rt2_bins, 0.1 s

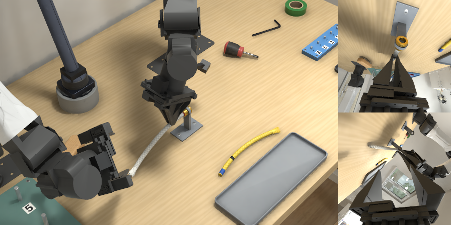R 275 -101 99, 0 95 -30, -71 22 67, 75. L 265 65 67, 1 -44 -90, 100 3 0, 8. Camera 906 -529 954, -52 48 -70, 70 71 -4

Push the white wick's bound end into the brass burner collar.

0 128 128 128 128 128 128 0 129 133 129 128 128 128 255
